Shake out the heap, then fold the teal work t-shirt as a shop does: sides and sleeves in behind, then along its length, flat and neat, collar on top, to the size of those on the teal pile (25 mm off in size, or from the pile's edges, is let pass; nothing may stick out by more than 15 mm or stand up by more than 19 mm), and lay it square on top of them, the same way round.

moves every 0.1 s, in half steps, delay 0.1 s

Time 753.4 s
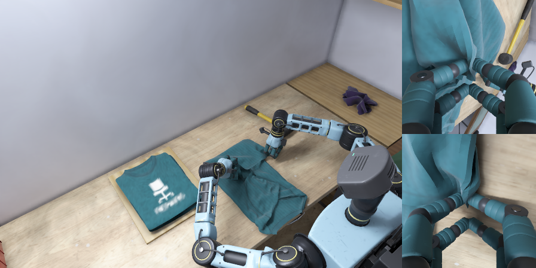C545 R575788500493599492567511574000t519490629i519505627m481505627r481495628e648733472 L524771471548562562519424562000t519509629i519494628m481495627r481505627e496751361

hold
Rt500520489
hold
hold
Rm500475484
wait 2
R501498497
R501498497501502502500
R501496497499502503500i500474483m500475483 L499498498
R499494498498504505500 L498496496499498498500
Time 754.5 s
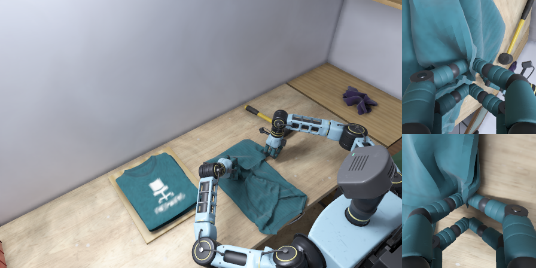C545 R574788499493599492567511573000t519490629i519505627m481505628r481495628e648733472 L524771471548562562519424562000t519509629i519494628m481495627r481505627e496751361

R499490498498504505500 L497494497
R499488498496506506500 L497492497498498496500
R499486498497508508500 L497492497498498496500
R499484498496510511500 L494492496497496495500
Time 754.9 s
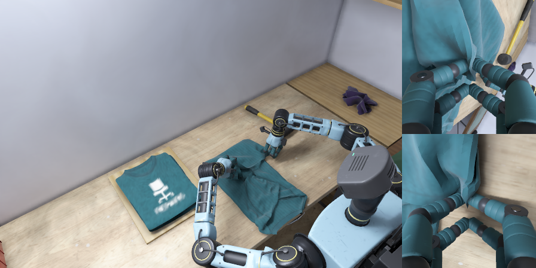C545 R574786499489599491569514571000t519490629i519505627m481505628r481495628e649733472 L523770471548562562518424562000t519509629i519494628m481495627r481505627e496751361

R497482499495510513500r500525483 L494490496497496495500
R495478498493512514500 L491488495497496495500
R495476498491514515500 L491488495497496495500
R495474498492516517500 L489488496497496495500
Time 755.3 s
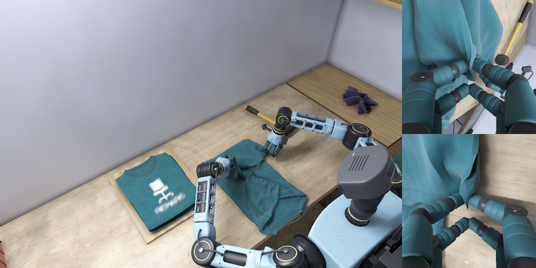C545 R573783499482598489572521566000t519490629i519505627m481505628r481495628e652733472 L522769470549561562514424564000t519509629i519494628m481495627r481505627e495751361

R495474498493516519500 L489486496497494493500
R493474499491516519500 L489484496497494493500
R494472501491516519500 L489484496497494493500
R493472499491516519500 L489486496497494493500
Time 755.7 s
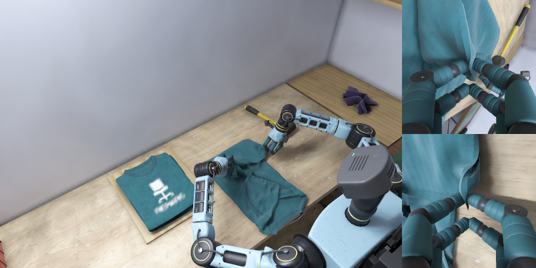C545 R571779499470595487575532558000t518490629i519505628m481505628r481495628e655733472 L520767470549561562509425566000t519509629i519494628m481495627r481505627e495750361

R493472499491516519500 L488486497496494491500
R492474497489518520500 L489486496496494491500
R491474500486520517500 L488486497496494491500
R491474500480524514500 L488486497496494491500
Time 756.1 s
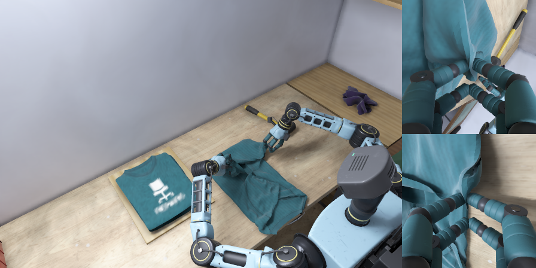C545 R570774500459590485576543549000t518490629i519505628m481505628r481495628e659733471 L518765470550560563503426568000t519509629i519494628m481495627r481505627e495749360

R489474501474528510500 L488486497496494491500
R489474501471530509500 L488486497494494492500
R487474501469530510500 L488486497494494492500
R487474501469530510500 L488486499493494490500
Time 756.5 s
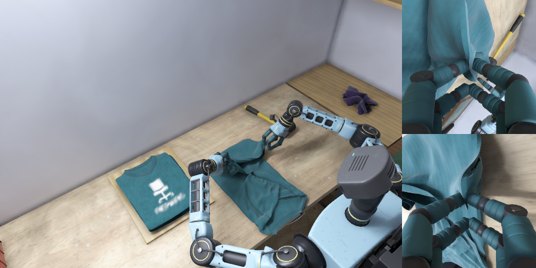C545 R568770500450584480579554530000t518490629i519505627m481505628r481495628e660734471 L516763470551559563497429570000t519509629i519494628m481495627r481505627e494748361

R486476502469528510500 L488488499495494489500
R486476502470528507500 L487488500495492489500
R486476502470530507500 L487488500495492489500
R486476502470530507500 L487486500494492492500
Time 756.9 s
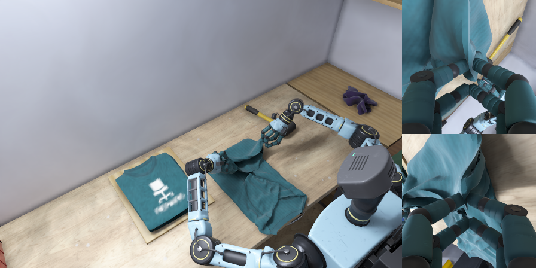C545 R565766501442577474579561506000t518490629i519505627m481505628r481495628e659734471 L514761470552558563490431572000t519509629i519494628m481495627r481505627e494747361

R487476501469530510500 L487486500493492490500
R487474500469530510500 L488486497494494492500
R489474501469530510500 L488486497495494489500
R488472499470530507500 L489484496495494489500
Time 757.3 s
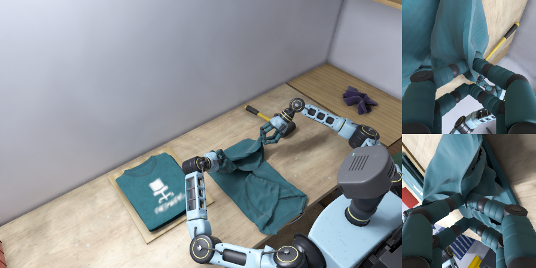C545 R562762501434569472575564481000t518489629i519504627m481505628r481495628e660735471 L511759470553558562483435574000t519509629i519494628m481495627r481505627e494746362

R490472498470530507500 L489482496495492489500
R489472496471530509500 L491482495494492492500
R491470495471528509500 L491480495494492492500
R493468494471526509500 L493478494493492490500
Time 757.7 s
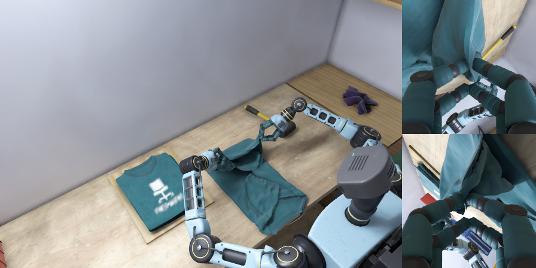C545 R560757501426561473567562458000t518489629i519504627m481505628r481495628e661736471 L509756470554556563476439575000t519509629i519494628m481495627r481505627e494745362

R495464494475522507500 L492474493494492487500
R496460491479516503500 L493470490496492486500
R499456489483512501500 L494462487496492486500
R499450487485508500500 L496456486496492486500
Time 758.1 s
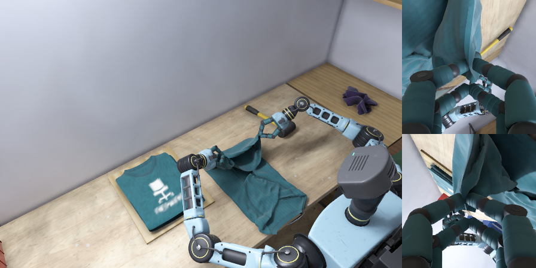C545 R559751501421555474558557442000t518489629i519504627m481505628r481495628e664736470 L508752469555555563469443576000t519509629i519494628m481495627r481505627e493744362

R500448487486508502500 L497450484496492486500
R502446486486508502500 L499446483496490486500
R503446483486510502500 L500444480496490486500
R504444480486510502500e508476503 L502444479497492484500
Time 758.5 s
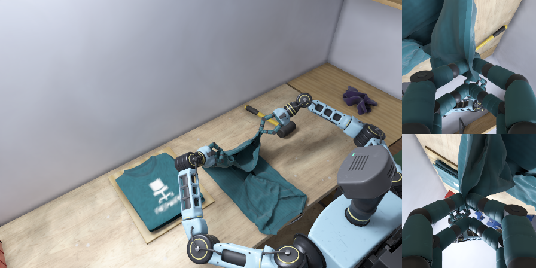C545 R559743499419552473555552434000t518489629i519504627m481505628r481495628e664734471 L507744467555552565460448576000t519509629i519494628m481495627r481505627e492742361

R506448480485508500500e509478500 L503444479497492484500
R506450480485508500500 L505448478497492484500
R506456480485508500500 L506452480496492486500
R508462479486508502500 L508460479496492486500
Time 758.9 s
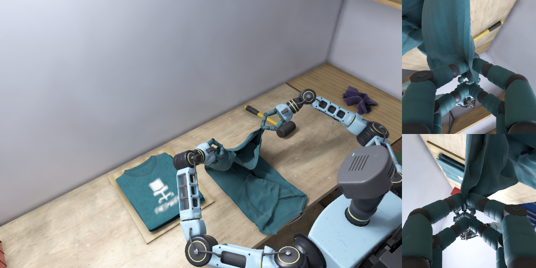C545 R560734496417549473551546427000t518489629i519504627m481505628r481495628e667730471 L508735464556549567452454574000t519509629i519494628m481495627r481505627e491739358

R508472479487506501500 L511468480497494488500t499481490
R509478476492504502500 L512476479498496492500
R508482474498500501500i500476484 L514482478r500475484
R509484472503496501500 L516486477501504502500
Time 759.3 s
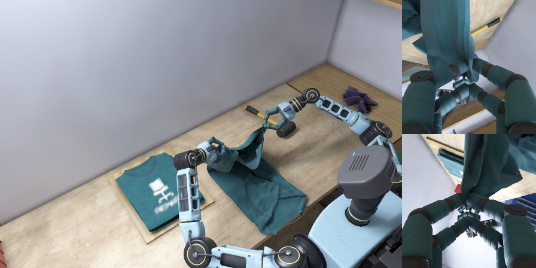C545 R561730492416547473548541423000t518489629i519504627m481505628r481495628e669729470 L509729461557546568447458573000t519509629i519494628m481495627r481505627e490738356

R513486470505494502500 L519488474503506505500
R515488467507492501500 L522488472503508507500
R516490464507492501500 L526488470505508506500
R518490463507492501500 L528490470504508505500
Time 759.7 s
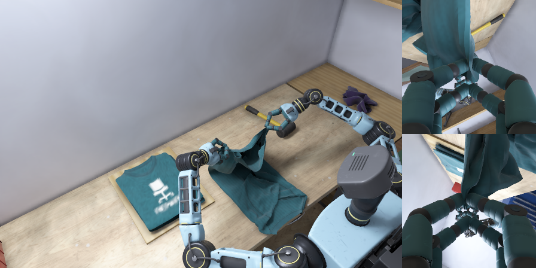C545 R562727487416547472550544425000t518489629i519504627m481505628r481495628e672729469 L512728457558547567450456574000t519509629i519494628m481495628r481505628e489738353

R516492464507494501500 L528492470504508505500
R516494464507494501500 L527494472503506505500
R515496467504494500500 L525496473503506505500
R515496471504494500500 L524496476502506504500
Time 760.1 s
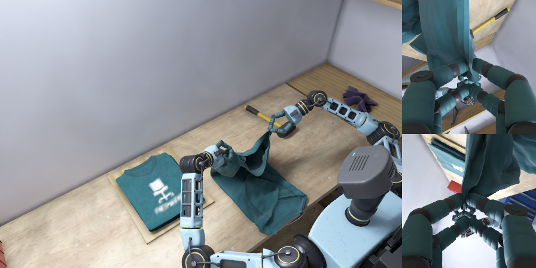C545 R565726481417548471552548429000t518489629i519504627m481505628r481495628e675728468 L517726452559547566454452575000t519509629i519494628m481495628r481505628e488738349

R511498480
L509498491
hold
hold
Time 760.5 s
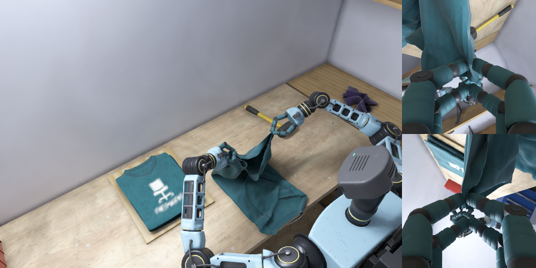C545 R566726478418548470554549431000t518489629i519504627m481505628r481495628e677728467 L519726450559548565456451576000t519509629i519494628m481495628r481505628e488738347

R505498491500498500500 L507498492501502502500
R507496486503498501500 L512496488
R510496482 L513496485502502504500
R509498485503498501500 L512498488
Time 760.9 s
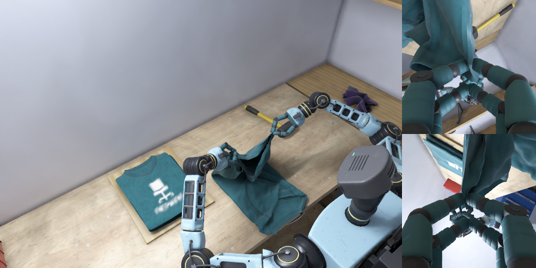C545 R567726477418548470554549432000t518489629i519504627m481505628r481495628e678728467 L520726449560548564457451576000t519509629i519494628m481495628r481505628e488738347

R506498489 L508498490501502502500
R503500492 L506500493
hold
L503500497
R503498497
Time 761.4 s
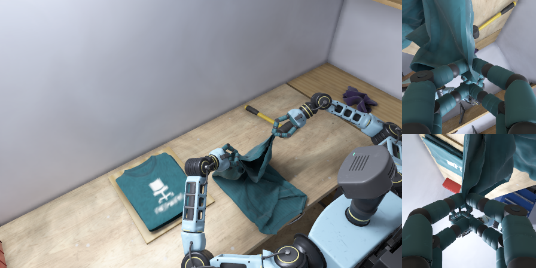C545 R568726476418548469554550432000t518489629i519504627m481505628r481495628e679728467 L521726447560548564459450576000t519509629i519494628m481495628r481505628e488738346

hold
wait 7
R501500493502498499500 L507500497501500502500
R500502487504496500500 L513500494502502504500
R499504474508494498500 L524504491503506507500
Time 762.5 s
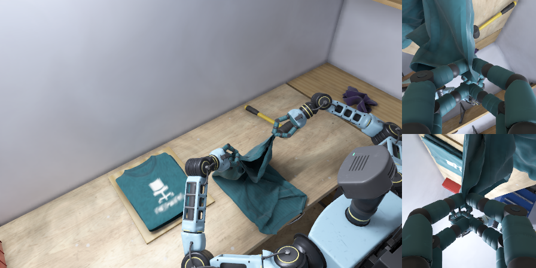C545 R568726475418549469555550433000t518489629i519504627m481505628r481495628e679728467 L522726447560548564459450576000t519509629i519494628m481495628r481505628e488738346

R499508463511492499500 L534508489502510510500
R496514453513488500500 L543514484504512514500
R497518446515486500500 L552518483505514515500
R498522444517484499500 L553522482505516515500
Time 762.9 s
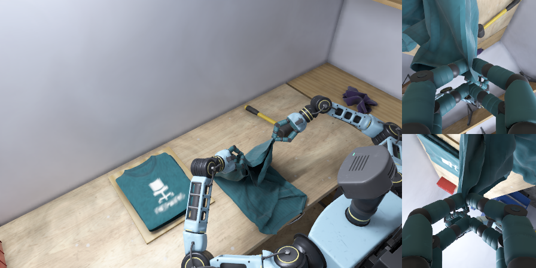C545 R567728469420551468558554439000t518489629i519504627m481505628r481495628e679728467 L527728446560551562466446577000t519509629i519494628m481495628r481505628e488738346

R499524445517484499500 L554524479505516515500
R499526445517484499500 L553526480506516517500
R500530447517484499500 L550528479506516517500
R502530446517484499500 L548530480506516517500
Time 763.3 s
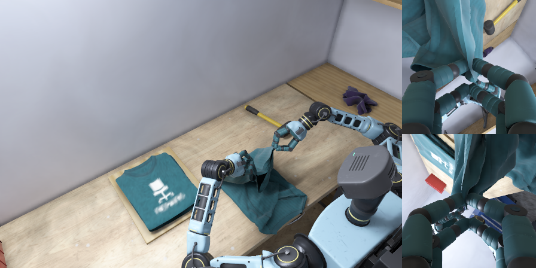C545 R567732460423555466564559450000t518489629i519504627m481505628r481495628e680729467 L536732442560554558478441578000t519509629i519494628m481495628r481505628e488739345

R503532448517484499500 L547532478505516515500
R503534450517486499500 L545534479505514515500m500525483
R504538452515486500500 L545538477505514515500
R505542454515488500500 L543540478505512515500
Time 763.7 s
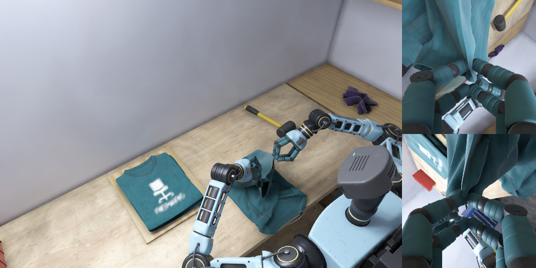C545 R567738452427559466568563462000t518489629i519504627m481505628r481495628e680729466 L544738439560558555490437577000t519509629i519494628m481495628r481505628e488741345

R505544454515488500500 L543544478504512514500
R505548454515488500500 L541548479506512513500
R506550455515488500500 L538550478506512513500
R506550460513488500500 L534550478506512513500
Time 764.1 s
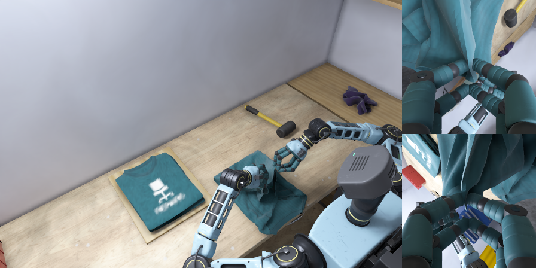C545 R567746445429562466570565472000t518489629i519504627m481505628r481495628e680731466 L551746436559561553501434575000t519509629i519494628m481495628r481505628e488743344

R508546465512490501500 L528546480503510512500
R505536473509492500500 L522536486502508508500
R505526482506494499500 L516526491503506505500
R502514490
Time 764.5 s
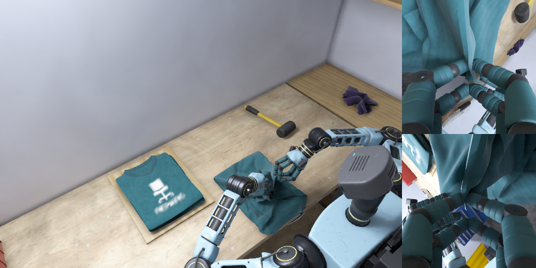C545 R568753439431564466571567480000t518489629i519504627m481505628r481495628e681733466 L555753433558564551509433574000t519509629i519494628m481495628r481505628e489745342

L505506496501502502500
hold
hold
hold
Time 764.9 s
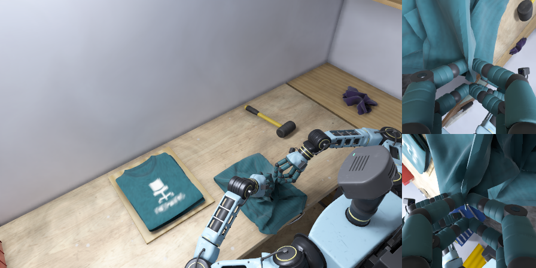C545 R568755439431564466572567482000t518489629i519504627m481505628r481495628e681733466 L556755433558564551511433573000t519509629i519494628m481495628r481505628e489745342

R501498497
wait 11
R503502497 L501500497
R505506496503498501500 L502504495501500502500
R507510492 L505510491502502504500
R508516490505496502500 L508516488502504504500
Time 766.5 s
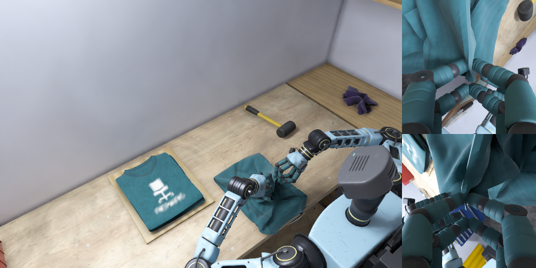C545 R568755438431564466572567482000t518489629i519504627m481505628r481495628e681733465 L556755432558564551511433573000t519509629i519494628m481495628r481505628e489745341

R513522485507494501500 L508522483504508505500
R515528484507492501500 L509526481505508506500
R519530485509490500500 L507530477504510509500
R521530484510488502500 L508532474504510509500
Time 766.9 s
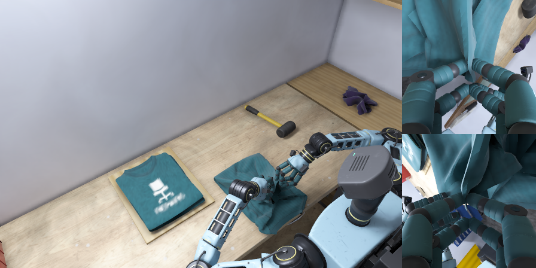C545 R570758437432565466572568486000t518489629i519504627m481505628r481495628e682734465 L557758430558565550515431571000t519509629i519494628m481495628r481505628e489746339

R524530485510488502500 L505530473504512509500
R525528487510488502500 L503528472506512508500
R527524492510490502500 L497524470506512508500
R531522497508490503500 L492522468505512506500
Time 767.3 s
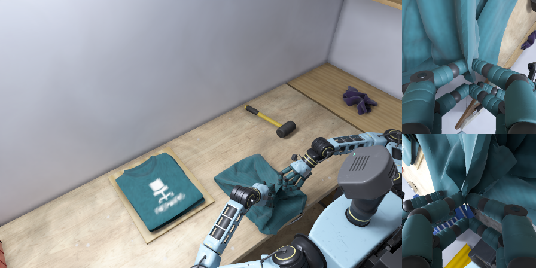C545 R574763434433566465571570495000t519489629i519504627m481505628r481495628e686735463 L558763426557566548523430568000t519509629i519494628m481495628r481505628e489746335

R536520501508488503500 L487518466505512506500
R539518504508488503500 L482518464505512506500
R543516507508488503500 L477516464505512506500
R545516508508488503500 L476516463505512506500
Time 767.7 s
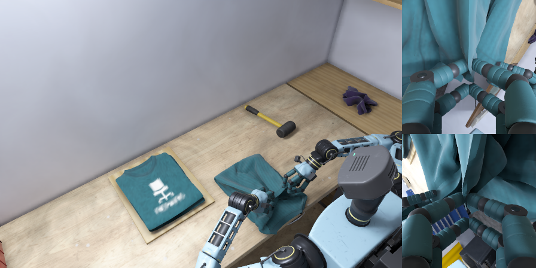C545 R579767434434566465570571503000t519489629i519504627m481505628r481495628e691734459 L555767421558567547530429564000t519509629i519494628m481495628r481505628e490745328

R544516509508488503500 L476516463505512506500
R539518508508488503500 L478516466507512506500
R536518507508488503500 L481518467507512506500
R534518507508488503500 L482518471506512508500
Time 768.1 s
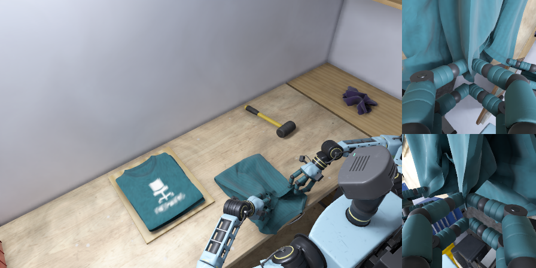C545 R586770436435567463568572511000t519489629i519504627m481505628r481495628e698731454 L551770415559567545536428559000t519509629i519494628m481495628r481505628e490740320

R533516505508488503500 L485518472506512508500
R531516506510488502500 L485516472506512508500
R530518504510488502500 L485516472505512506500
R530518504510486502500 L486516474505512506500
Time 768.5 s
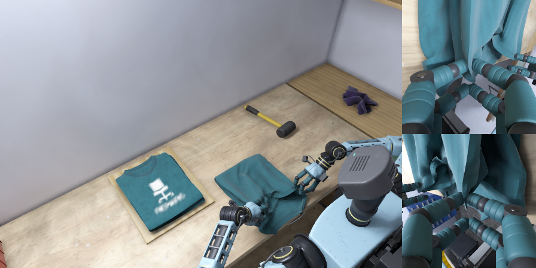C545 R591773437436567462566573519000t519489629i519504627m481505628r481495628e702728451 L548773411559568544543427554000t519509629i519494628m481495628r481505628e491736314

R528518503508486503500 L487518475505512506500
R528520503508488503500 L487520477507512506500
R525520502506488504500 L487520477507512506500
R523520503506490504500 L489520481507510506500
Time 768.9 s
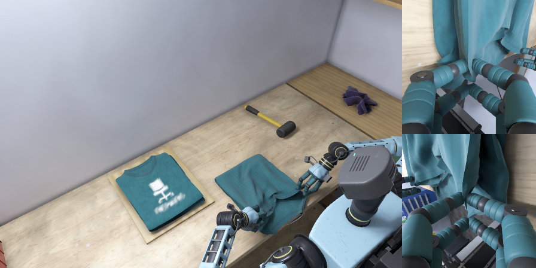C545 R596776438438568461563573527000t519489629i519504627m481505628r481495628e705727448 L546776407560568542549427548000t519509629i519494628m481495628r481505628e492732310

R519516502506490504500 L492518482504510505500
R514514502505492502500 L493516485503508503500
R512510501503494503500 L495510489
L497506493501504502500
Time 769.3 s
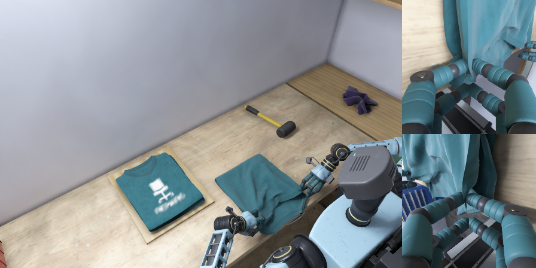C545 R599779438439568460560573533000t519489629i519504627m481505628r481495628e706725446 L544779404560568541553427543000t518509629i519494628m481495628r481505628e493730308

R504504498 Lt500480489
hold
R502500499
hold
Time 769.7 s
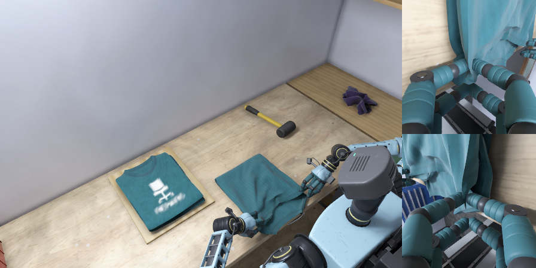C545 R600780438439568460559573534000t519489629i519504627m481505628r481495628e707725446 L543780403561568540555427541000t518509629i519494628m481495628r481505628e493729307

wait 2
R502500499 L502500499502500499500
hold
R505502502500498500500 L502502499
R508504503
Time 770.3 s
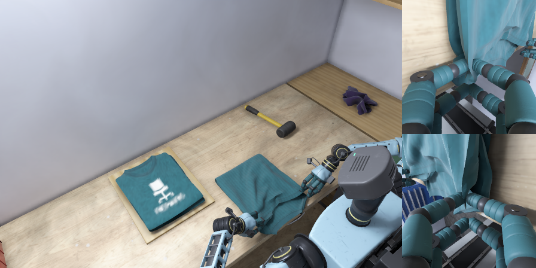C545 R600780439439568460559573534000t519489629i519504627m481505628r481495628e707725446 L543780403561568541554427541000t518509629i519494628m481495628r481505628e493730307

R509504505 L502502499
R510504507 L503502501
R510504507
R510506507 L503502501
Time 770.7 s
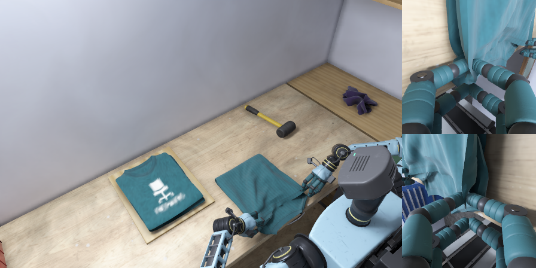C545 R601781440439568459558573535000t519489629i519504627m481505628r481495628e707725445 L544780403561568541554427541000t518509629i519494628m481495628r481505628e493730307

R509506505
R509504505 L502502499
R506504504 L502502499
R505502502
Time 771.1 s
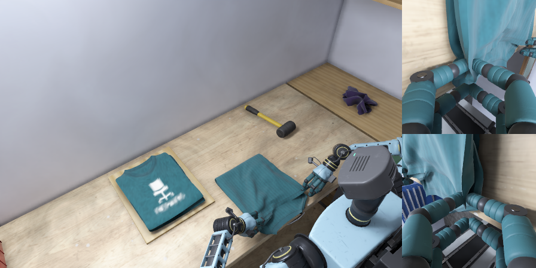C545 R603782441439568459558573535000t519489629i519504627m481505628r481495628e707724445 L544781404561568541554427541000t518509629i519494628m481495628r481505628e493731308

L502500499
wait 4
Rt500520490i500476485m500476484r500524484 Lt500481490i500525484m500524485r500477485
Rt500519490i500478486m500477485r500523485 Lt500483491i500523486m500521487r500479487
R502498499t499516492i500481489m500481488r500519488 Lt500486493i500519489m500517490r500483490
Rt499513495i500486493m500486493r500514493 L501498497t500490496i500513493m500512494r500488494
Rt500511495i500488494m500488494r500512494 Lt500491497i500511495m500510496r500491496
R503496501t500508497i500493497m500493497r500508497 L498496496t500494498i500507497m500506498r500495498
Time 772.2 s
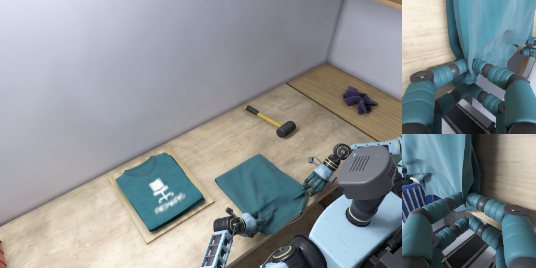C545 R603782441439568459558573535000t519489630i519505627m481505628r481495628e708724444 L544781404561568541554427541000t518509629i519494628m481495628r481505628e493731308

Rt500499500i500504501m500503501r500497501 Lt500502500i500497501m500496501r500504501
R504496500t500494501i500511503m500511502r500490502 L498496496t500507501i500491502m500490502r500510502
R504496500t500493501i500513503m500511502r500489502 L498496496t500508501i500489502m500489502r500511502
R508496503t500494501m500509502 L495496494r500508502
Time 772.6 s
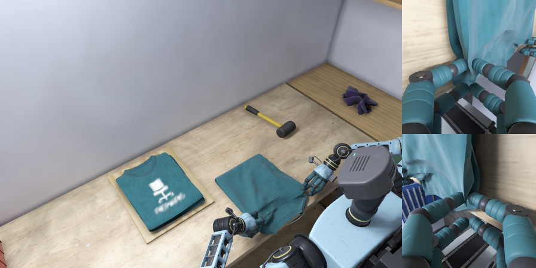C545 R604782442439568459558573535004t519488630i519508629m481508629r481491629e708724444 L544781404561568541554427541004t518511630i519491629m481491629r481509629e493730308

R512496508m500505501r500495501 L489496490m500495501r500505501
R518496511i500502501 L483496486
R524496513i500501500r500498500 L479496483t500501500m500498500
R524494513m500501500 L479494483
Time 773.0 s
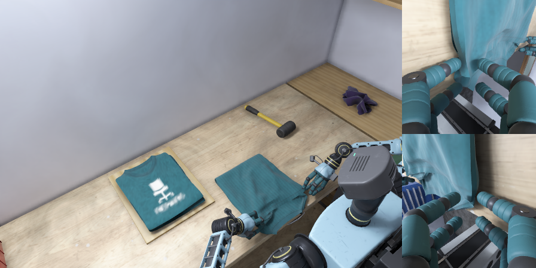C545 R605781443439568459558573535020t519482631i519518631m481517631r481483631e709722443 L542780402561568541554427541019t518517631i519482631m481483631r481517631e493728306

R524494513t500499500i500501500m500502500 L479494483t500501500i500499500m500498500r500501500
R518490511502502495500r500499500 L481490487497498503500
R514488511501506488500t500498500i500501500r500499500e506500493 L483488492492496506500t500501500i500498500r500502500
R508480512503508483500t500499500 L486480498486494508500
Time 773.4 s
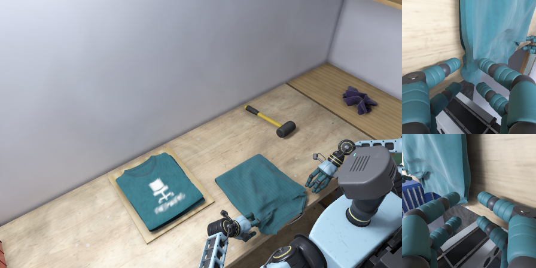C545 R609780445439568459559573535021t519481631i519519631m481519631r481482631e710720441 L538779400561568541554427541020t518518631i519482631m481481631r481518631e495724304

R502474514502508481500t500499500i500501500m500501500r500498500 L487474501484492509500t500502500m500499500r500502500
R499466516504508480500i500501500 L485466505483490510500
R497462517504510480500t500499500i500501500m500501500 L484462509483490510500i500499500m500498500
R494460516505510482500i500501500m500501500 L487462510484492509500m500499500
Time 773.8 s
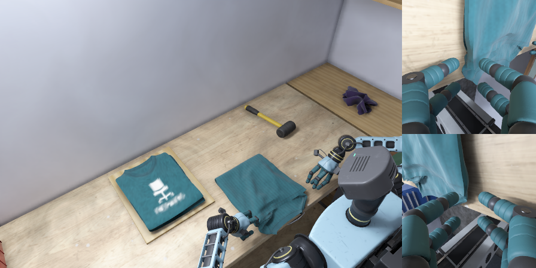C545 R610777448445575463567566533023t519480631i519520631m481520631r481480631e710721441 L536775400555574538556434549024t518520631i519480631m481480631r481520631e494724304

R493464514504508485500 L490466511486494508500
R494472511502506490500 L493474508492496506500
R496482506501504493500 L496482506493496503500
L499490503
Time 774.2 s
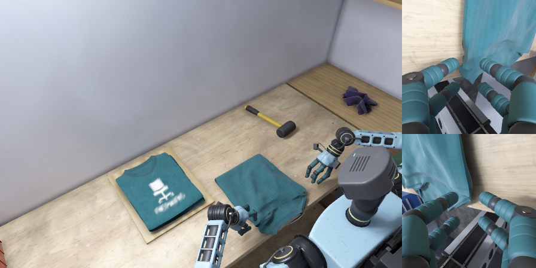C545 R609771451451580467575559531025t519479631i519520631m481520631r481479631e708722443 L533770402550580533557441557025t518521631i519479631m481479631r481520631e492728308

L500494500
hold
hold
hold
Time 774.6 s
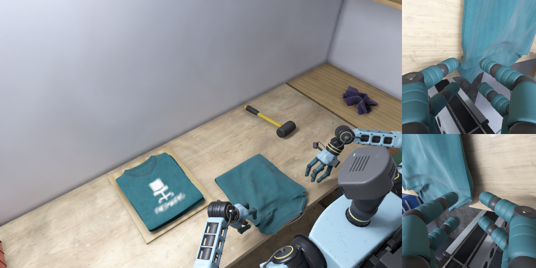C545 R609770451452581468576557530025t519479631i519520631m481521631r481479631e708722444 L533769402549581532557442559025t518521631i519479631m481479631r481520631e492729310

R498496501499502498500 L499498503500498500500
R494494505498504496500t500499500i500501500m500501500r500499500 L498496505498496501500t500501500i500499500m500499500r500501500
R487488510499510494500 L495490513495490503500
R480484518498516490500t500499500i500502500m500502500r500498500 L492486521490484502500t500501500m500498500r500502500
R471478524498522486500t500499500i500501500m500501500r500499500 L491480533485478505500i500499500m500499500r500501500
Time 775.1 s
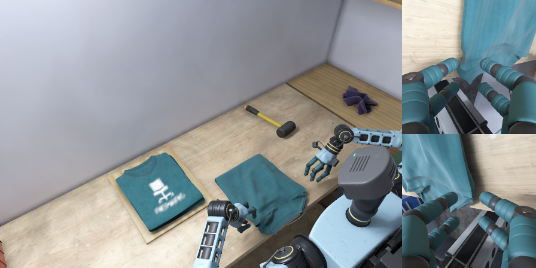C545 R608769452452582468578556528026t519479631i519521631m481521631r481479631e707723446 L532768404548582533556443561026t518521631i519479631m481479631r481521631e491730311

R463472530496528482500t500499500i500502500m500501500r500499500 L488476541480472505500t500501500i500498500m500499500r500502500
R456470533497532479500t500499500i500501500m500501500r500499500 L485474549478468506500m500499500r500501500
R452470535496534478500t500498500i500502500m500502500r500498500 L484474551478466504500t500502500i500498500m500498500r500502500
R451472533495534476500i500501500 L487476552476466505500r500501500
